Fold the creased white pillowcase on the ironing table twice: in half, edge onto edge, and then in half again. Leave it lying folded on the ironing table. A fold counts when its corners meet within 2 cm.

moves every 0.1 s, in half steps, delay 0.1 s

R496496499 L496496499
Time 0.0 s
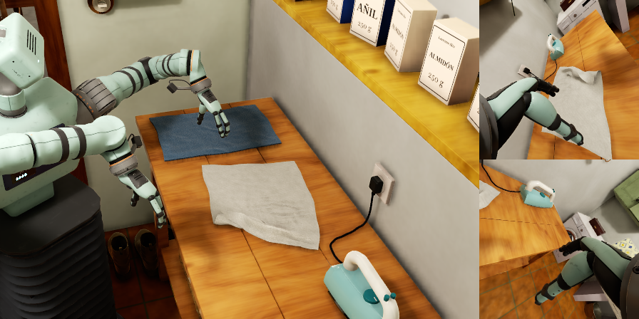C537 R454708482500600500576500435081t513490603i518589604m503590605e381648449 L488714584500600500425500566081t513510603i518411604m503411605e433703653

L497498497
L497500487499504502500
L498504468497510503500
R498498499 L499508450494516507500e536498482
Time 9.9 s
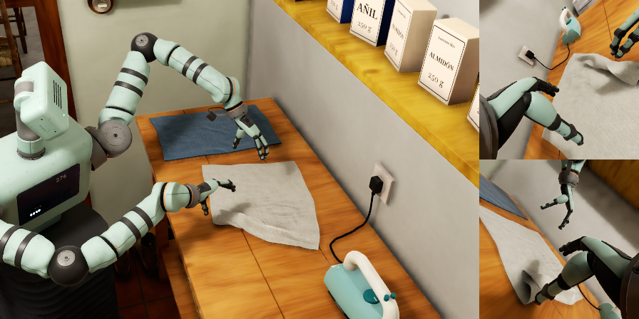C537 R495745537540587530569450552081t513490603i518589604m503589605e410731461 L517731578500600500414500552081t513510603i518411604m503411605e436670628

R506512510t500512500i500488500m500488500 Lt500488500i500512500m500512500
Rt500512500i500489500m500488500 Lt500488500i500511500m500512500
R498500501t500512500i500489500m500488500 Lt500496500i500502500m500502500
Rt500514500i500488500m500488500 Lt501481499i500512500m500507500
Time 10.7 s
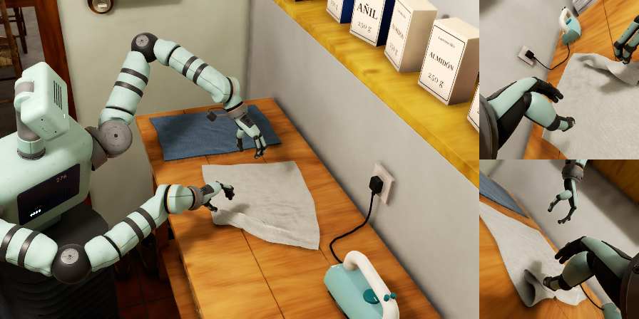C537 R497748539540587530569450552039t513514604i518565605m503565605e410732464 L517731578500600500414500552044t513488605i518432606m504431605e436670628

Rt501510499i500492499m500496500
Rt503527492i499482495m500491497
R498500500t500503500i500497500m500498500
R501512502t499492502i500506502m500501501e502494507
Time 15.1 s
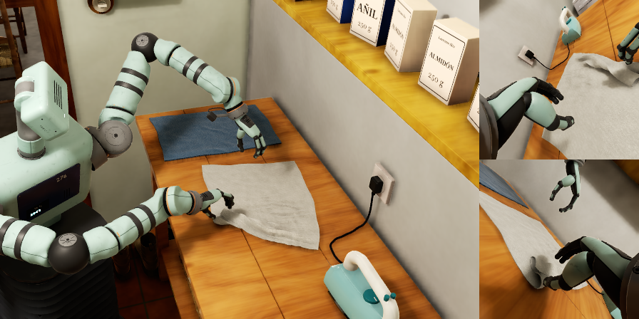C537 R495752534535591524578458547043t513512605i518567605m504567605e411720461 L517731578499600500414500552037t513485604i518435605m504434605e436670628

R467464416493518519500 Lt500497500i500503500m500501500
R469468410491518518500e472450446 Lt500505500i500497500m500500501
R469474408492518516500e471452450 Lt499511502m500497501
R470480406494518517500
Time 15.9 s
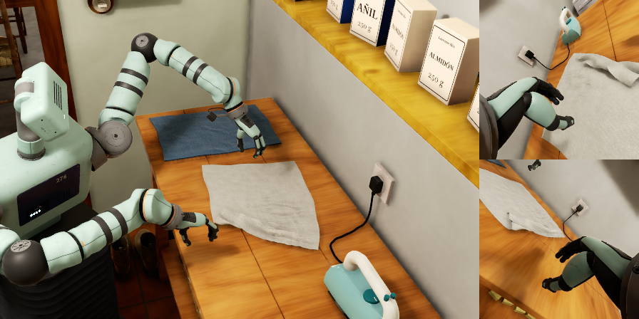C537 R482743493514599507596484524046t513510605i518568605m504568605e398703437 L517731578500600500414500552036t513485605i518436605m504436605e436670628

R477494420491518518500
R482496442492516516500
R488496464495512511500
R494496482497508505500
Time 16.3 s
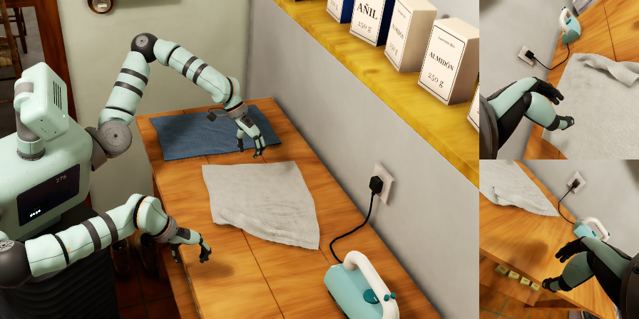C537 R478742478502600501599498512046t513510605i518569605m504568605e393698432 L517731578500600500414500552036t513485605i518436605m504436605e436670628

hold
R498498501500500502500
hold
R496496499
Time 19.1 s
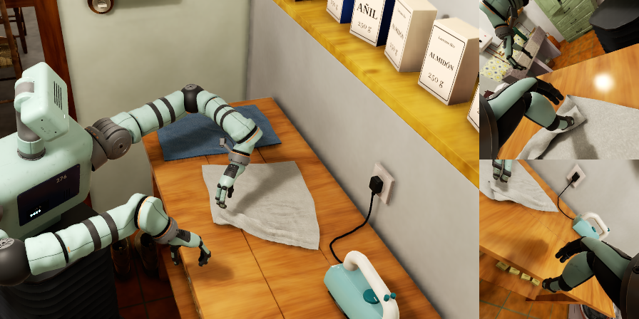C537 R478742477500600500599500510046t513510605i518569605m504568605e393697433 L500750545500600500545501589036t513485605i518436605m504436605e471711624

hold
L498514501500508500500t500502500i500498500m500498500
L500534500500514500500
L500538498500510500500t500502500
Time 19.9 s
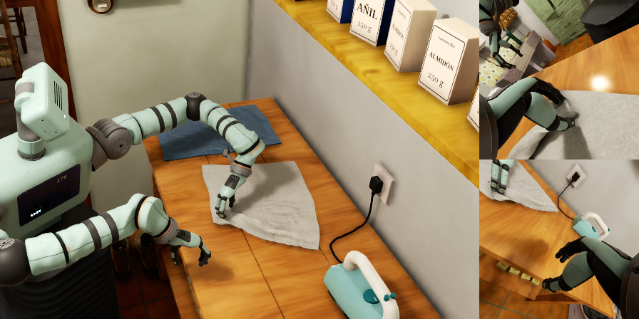C537 R478742477500600500599500510046t513510605i518569605m504568605e393697433 L500760545499600500551501586040t512487605i518434605m504434605e473718623

Lt500497500i500502500m500503500
L499498504t500496500m500501500
L500498506t501490499i500505500m500503500
L499496506t500496500m500504500
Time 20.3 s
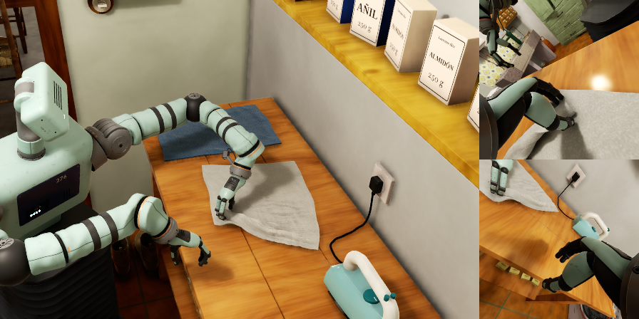C537 R478742477500600500599500510046t513510605i518569605m504568605e392697433 L501762545500600500551501586036t512485605i518436605m504436605e473719623

L499496506t500496500i500504500m500505500
Lt500498500i500504500m500505500
L499496504t500497500i500504500m500505500
L499496504t500496500i500504500m500505500
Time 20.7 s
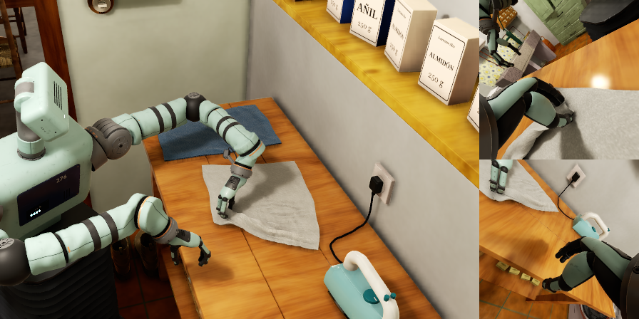C537 R478742477500600500599500510046t513510605i518569605m504568605e393697433 L501762546499600500551501586026t513479604i518441605m504440605e472719623

Li500504500m500505500
L497496503t500496500i500504500m500505500
Lt500496500i500504500m500505500
L497496503t500496500i500504500m500505500
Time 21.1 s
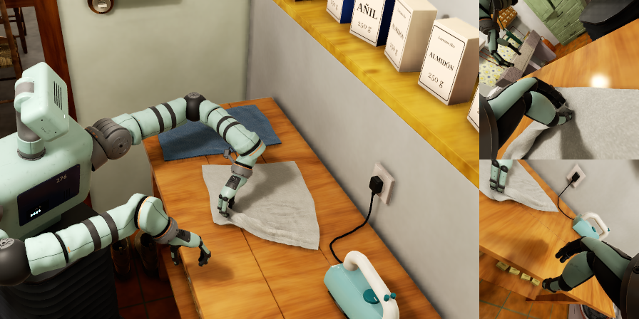C537 R478742477500600500599500510046t513510605i518569605m504568605e393697433 L501762546499600500551501586017t513475604i518446605m504446605e472719623

L499498504t500496500i500504500m500505500
Lt500496500i500504500m500505500
L497496503t500496500i500504500m500505500
Lt500495500i500504500m500505500
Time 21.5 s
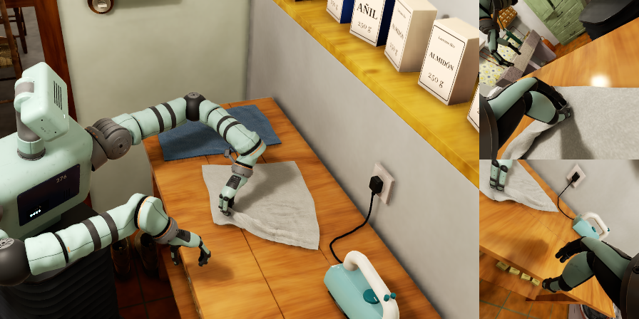C537 R478742477500600500599500510046t513510605i518569605m504568605e393697433 L502762547499600500551501586007t513471605i518450605m504452605e472719623

Lt500495500i500504500m500506500
Lt500495500i500505500m500506500
Lt500494500i500505500m500506499
Lt500497499i500506499
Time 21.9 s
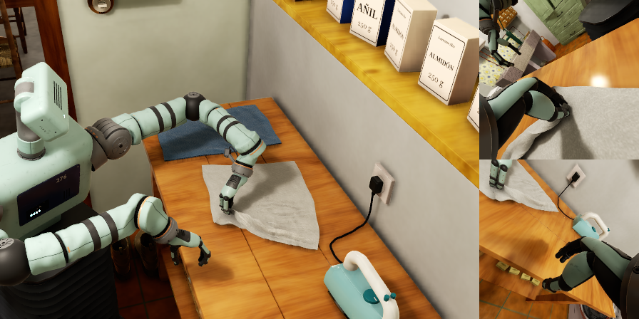C537 R478742477500600500599500510046t513510605i518569605m504568605e393697433 L502762547500600500551501586001t513469605i518454606m503457606e472718623

Li500507498m500503498
Lt500489497i499505498m500505497
Lt501481494i499509496m501507496
Lt502473490i498513494m501509495
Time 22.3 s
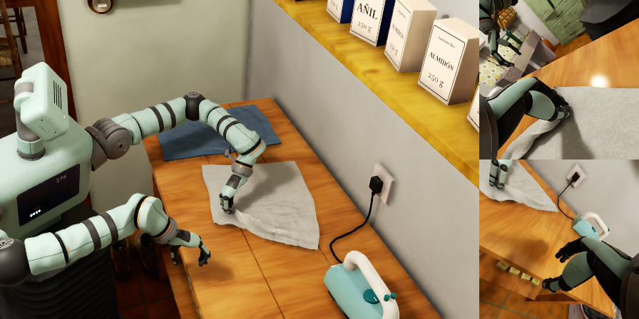C537 R478742477500600500599500510046t513510605i518569605m504568605e393697433 L502762547500600500551500586000t513470606i518457606m503458606e472718623

Lt503473489i498515493m501510495
hold
hold
hold
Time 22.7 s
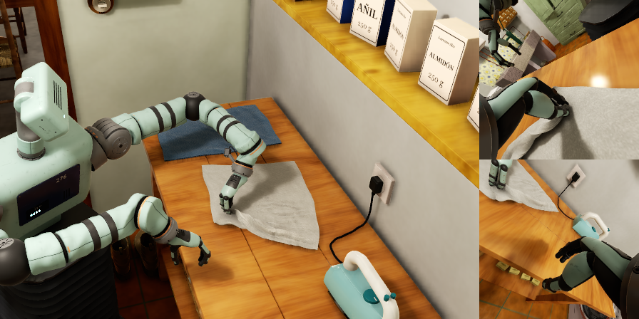C537 R478742477500600500599500510046t513510605i518569605m504568605e393697433 L502762547500600500551500586000t512468606i520456606m502457607e472718623

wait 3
L497492497502496499500
L494486492504490499500
L490476483507486498500
L486470474509482496500
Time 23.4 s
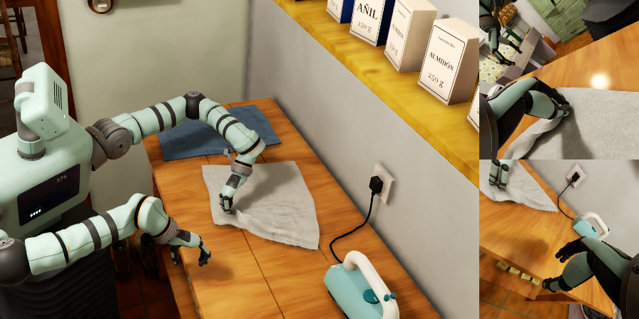C537 R478742477500600500599500510046t513510605i518569605m504568605e393697433 L502760546500600501548499588000t512468606i520457606m501457607e472717623

L483470461509480498500
L480474450509482498500
L477480443509482498500i496514494
L476486438509482496500
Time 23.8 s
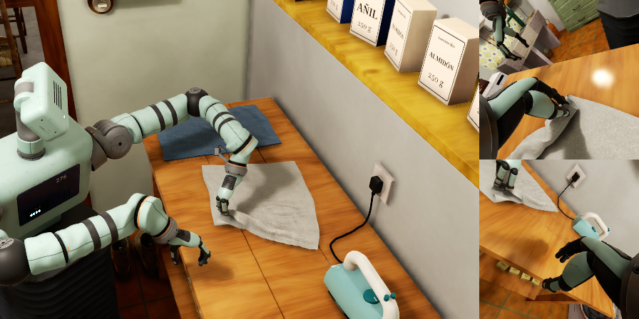C537 R478742477500600500599500510046t513510605i518569605m504568605e393697433 L499755538501600509535491593000t512468606i520457606m501457607e475713619

L476492438509482496500m503511494
L476496438509482498500
L477500436509482498500
L478506439509480498500
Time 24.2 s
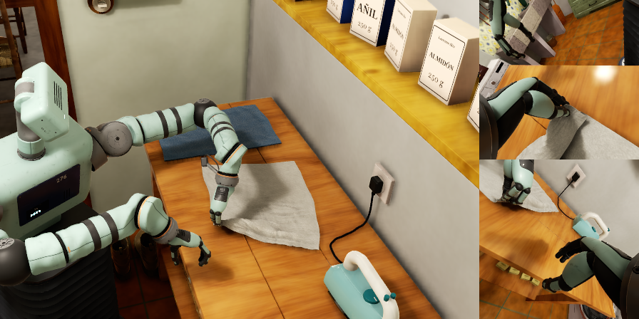C537 R478742477500600500599500510046t513510605i518569605m504568605e393697433 L494754525501598517522483596000t513468606i520458606m505457607e482717608

L480510441509480498500
L481510446509482496500
L484510455507482496500
L488512464507482498500
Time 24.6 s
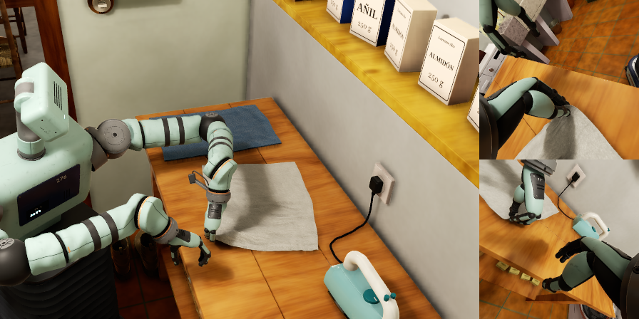C537 R478742477500600500599500510046t513510605i518569605m504568605e393697433 L490756512500597525508475596000t514468606i520458606m506457607e488721594

L490508475507484498500
L494504484505488497500
L495500495502494499500
Lt502472489i496514494m498512494
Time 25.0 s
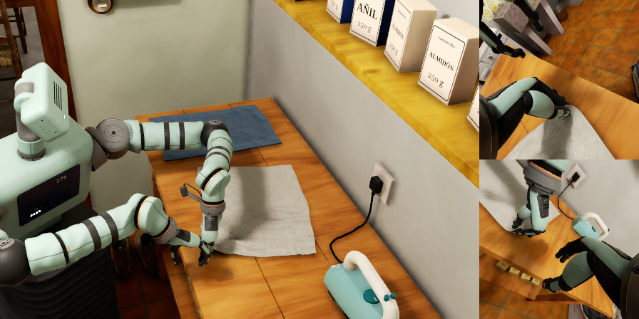C537 R478742477500600500599500510046t513510605i518569605m504568605e393697433 L488759506499595530496470595000t514468606i520458606m506457607e490722587

hold
hold
Li499514493
hold
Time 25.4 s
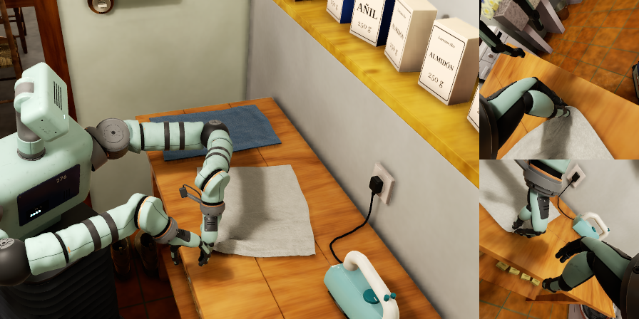C537 R478742477500600500599500510046t513510605i518569605m504568605e393697433 L488759506498595531495469595000t513469606i516458605m507458607e490722587

L499498498
Li497514494
hold
hold
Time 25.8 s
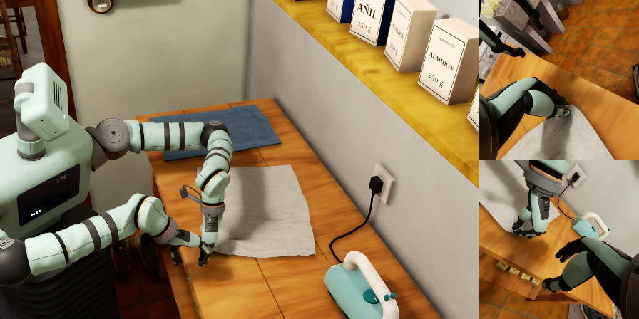C537 R478742477500600500599500510046t513510605i518569605m504568605e393697433 L489759506498595531495469595000t514468606i520458605m508457608e490722587

hold
hold
L498490501488500499500
L498484501476500498500
L497480503469500499500
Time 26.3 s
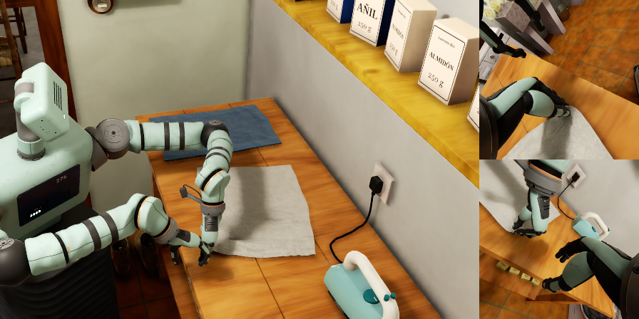C537 R478742477500600500599500510046t513510605i518569605m504568605e393697433 L488759505499596527495473596000t513469606i518459605m507457608e489722588

L497478503467500500500
L498478501466500498500
L498478501466500498500
L498482501467500498500e482522541
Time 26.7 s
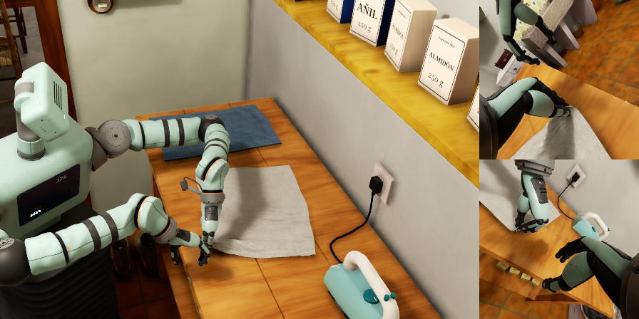C537 R478742477500600500599500510046t513510605i518569605m504568605e393697433 L489755505500600502495498600000t513469606i518459605m507458607e486724599

L498488501473500500500e484526533
L498492501484500500500t501482494i499503498m496503497
Lt500504499i500486502m496488499
Lt500520499i500478501m498477499
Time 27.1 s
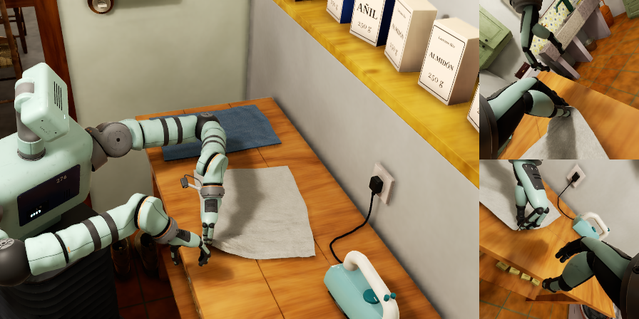C537 R478742477500600500599500510046t513510605i518569605m504568605e393697433 L489752505501598483495517598000t513469606i518459605m506458607e482727607

Lt500522498i499474500m499476499
Li499480498
Lt500508498i500489498
Lt500502499i500496499
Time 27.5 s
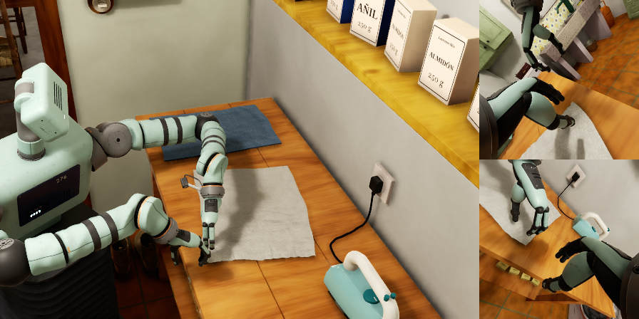C537 R478742477500600500599500510046t513510605i518569605m504568605e393697433 L489752505501598482495518598041t513488605i517435606m504434606e482727607

hold
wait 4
L496494501
L498492501500498500500
L500488500500492500500
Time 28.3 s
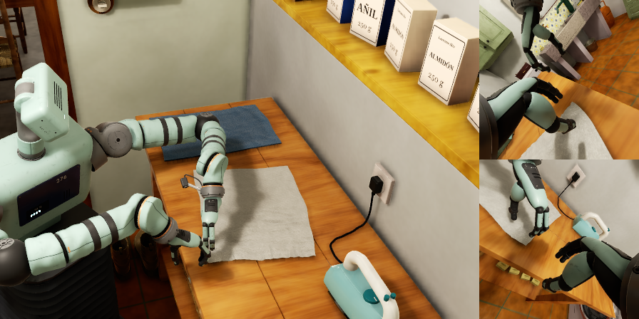C537 R478742477500600500599500510046t513510605i518569605m504568605e393697433 L488752505501598482495518598046t513490604i517431605m503431605e482727607

L502484499500486502500
L510478500499478504500
L520476501499470504500
L533478500499468506500
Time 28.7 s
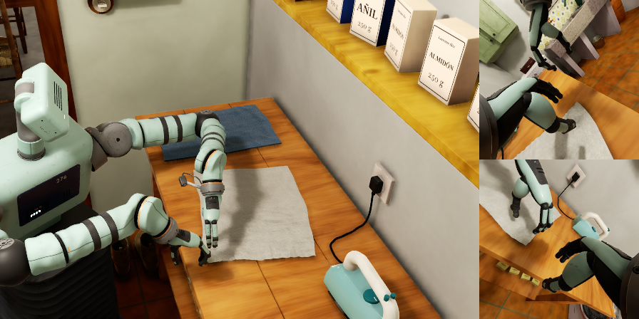C537 R478742477500600500599500510046t513510605i518569605m504568605e393697433 L490749505501598482484518597046t513490604i517431605m503431605e482724607

L545480501499466506500
L553484501499466504500
L559488502497466503500
L561490503497466505500
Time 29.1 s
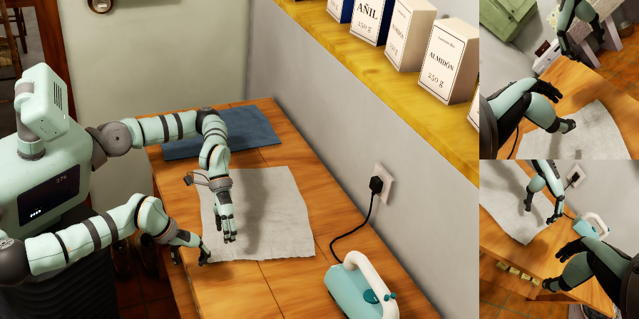C537 R478742477500600500599500510046t513510605i518569605m504568605e393697433 L500746505501598482459517590046t513490604i517431605m503431605e483721606

L562492501499466506500
L560496500499466504500
L560496500499466504500
L562498501499466504500
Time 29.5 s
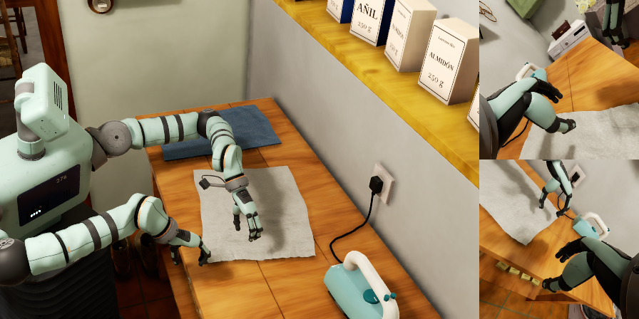C537 R478742477500600500599500510046t513510605i518569605m504568605e393697433 L515745505501598480436516575046t513490604i517431605m503431605e485722603

R498496501 L562498501499466504500
R502498509 L559500502499466504500
R508500518 L559502502499466504500
R515502532 L562504501499466504500
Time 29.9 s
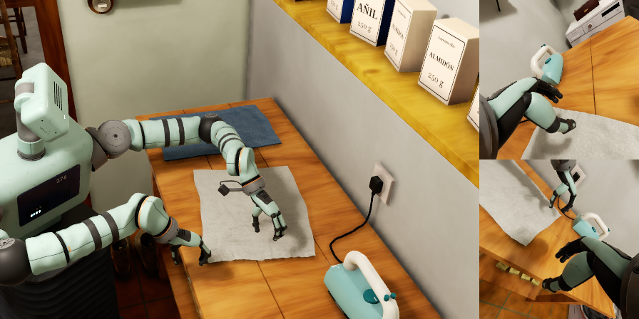C537 R478742477500600500599500510046t513510605i518569605m504568605e393697433 L529745505502598480418513556046t513490604i517431605m503431605e487723597

R518502544500502498500 L562506501499466504500
R521504548 L560506500497466503500
R522508551 L558508500499466504500
R523512549500502500500 L553510501499466504500
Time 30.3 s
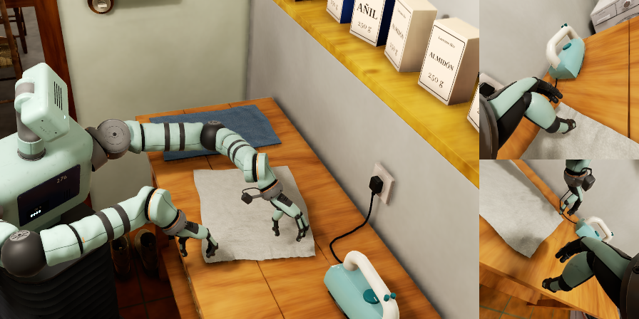C537 R483744486500600500600500509046t513510605i518569605m504568605e399697440 L544747506503598479406510532046t513490604i517431605m503431605e489724589

R521518547 L548512499499466504500
R518524544 L539512499499466504500
R514526536 L529514501500468502500
R508524525500502498500e514514526 L516510500500474502500
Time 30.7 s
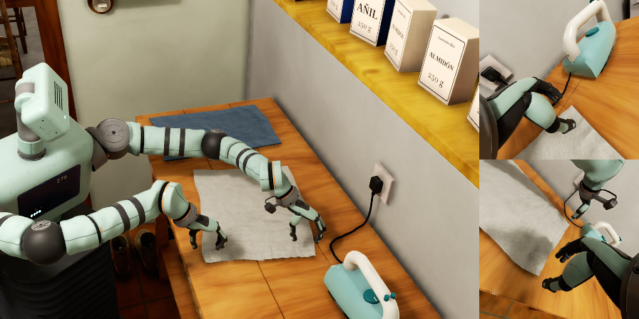C537 R488748497499600500600501508046t513510605i518569605m504568605e405700450 L555750506504598479400505507046t513490604i517431605m503431605e490725579

R503518513 L506504500500482502500
R499508506 L500502500500490500500
hold
hold
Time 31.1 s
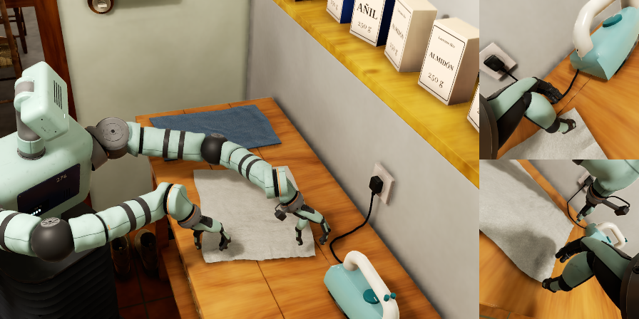C537 R490753500500600500600500507046t513510605i518569605m504568605e407702453 L558753506505598480400504492046t513490604i517431605m503431605e490726574

hold
hold
R496496499
L496494501
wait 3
R503518495500498500500 L494518499500498500500
R511540488500496500500 L490538498500496500500
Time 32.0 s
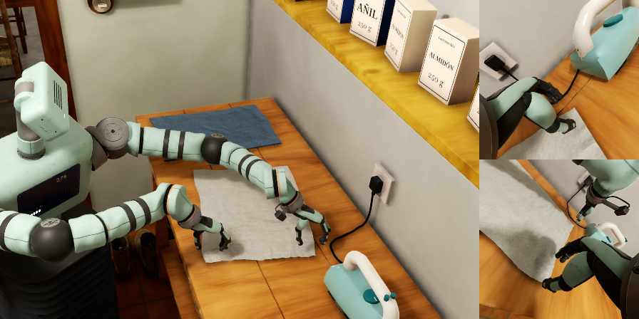C537 R490753500500600500600500507046t513510605i518569605m504568605e407702453 L558753506506598480400504492046t513490604i517431605m503431605e490726574

R511544488500496500500 L493544496500496500500
R506536493500496500500 L495536497
R501526496 L494524500
R496514499 L494512500
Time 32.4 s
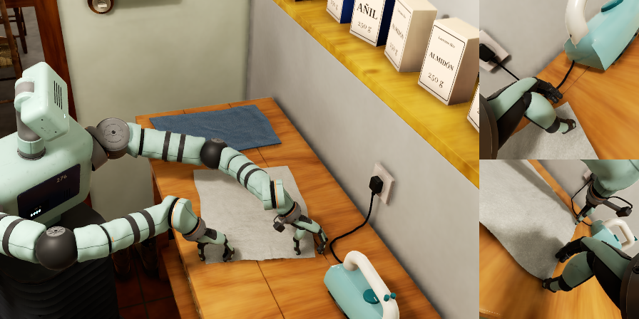C537 R493762498500600500599500510046t513510605i518568605m504568605e408709454 L558762505506598480401504489046t513490604i517431605m503431605e490730574

R496514499 Lt500501501
L500512500t499503501
Lm500502500
Rt500498500 Lt498504501
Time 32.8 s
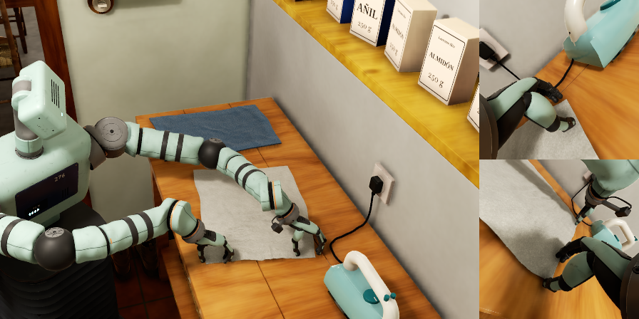C537 R493763498501600501599499511046t512511605i517570605m504568605e409710454 L557762506506598479401504489044t514487604i517431605m504430605e490731574

Rt500502500i500497500m500498500 Lt498501500i500503500m500503500
R502510500t500504500i500498500m500499500 L499510498t499498500i500502500m500501500
R504508499498500500500t501510499i500494500m500498500 L495506497t499492499i500505500m500503500
R504508499t501517497i500491499m500496499 L492506498t500486498i500509499m500505499
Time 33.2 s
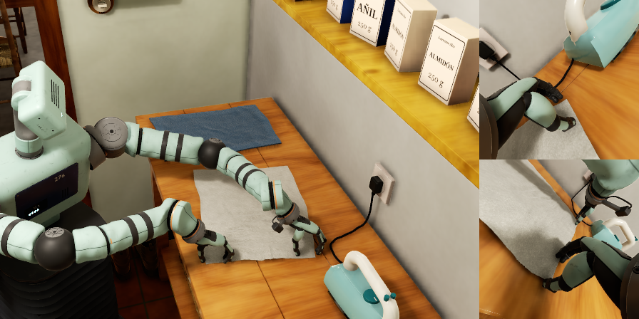C537 R493763498501600501599499511046t512510605i517569605m504567605e409710454 L557762506506598479401504489042t514487604i517433605m504431605e490731574

R506508500t501518497i500491499 L494506499t500486498i500509499m500506499
R506508501t501521495i500487498m500493499 L494504499t500484497i500510498m500508499
R502506500t501514496i500488498m500493499 L492504500t500486496i500509498m500510499
R500506500t501510498i500489499m500493500 L490502500t500489496i500509498m500510499
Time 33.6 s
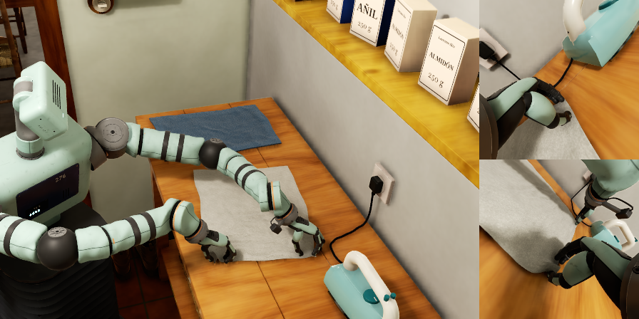C537 R495763498502600500599498511022t513527602i517561604m504563604e409711455 L556763505506598480401504489023t514473602i517442604m504434604e490731575

R500504500t501506499i500490499m500495500 L490502500t500490497m500508499
R500504500t500505500i500491499m500495500 L492504500i500507499m500508499
R502504500t500505499i500491498m500495499 L492504500t500492498i500506499
R502504500m500495499 L492502498t500493498i500505499m500507499
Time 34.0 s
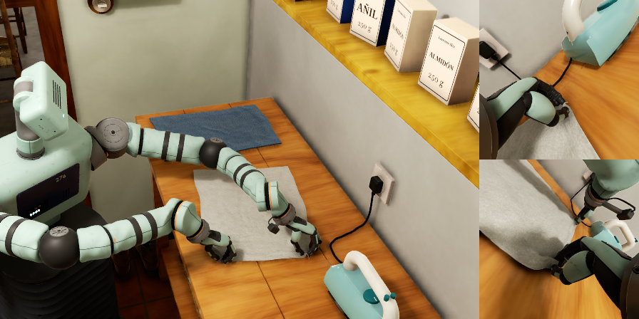C537 R496763498502600500599498511004t514537600i518553603m504555604e410711456 L554763505506598479401504489008t515466600i517450603m504441604e490731576

R502504500t500507498i499493499m500496500 L490502498t500495499i500504499m500505500
R502504500m500497500 L490500498t500495499i500504499m500505500
R504504501t501508497i500492498m500497500 L492500500i500505499
R504506499t501509496i500492497m500497499 L492500498t500495498i499506499m500504500
